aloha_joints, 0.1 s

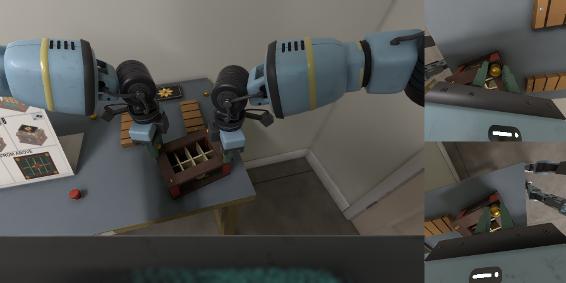R joints 109 15 -114 96 -81 68 155, 426 -37 93, 0 0 -100, -98 -21 0, 21. L joints 110 31 -117 100 -83 68 -32, 451 154 90, 0 0 -100, 99 -12 0, 31. Torso joints 514. Base. Head 0 50. Camera 93 0 540, 64 0 -76, 0 -100 0
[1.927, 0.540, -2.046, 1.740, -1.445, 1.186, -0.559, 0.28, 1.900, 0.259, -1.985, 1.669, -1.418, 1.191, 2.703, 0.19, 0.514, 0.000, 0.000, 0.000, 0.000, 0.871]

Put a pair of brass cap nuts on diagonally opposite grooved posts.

[1.928, 0.538, -2.046, 1.742, -1.448, 1.188, -0.571, 0.34, 1.896, 0.256, -1.987, 1.660, -1.410, 1.197, 2.716, 0.28, 0.514, 0.000, 0.000, 0.000, 0.002, 0.870]
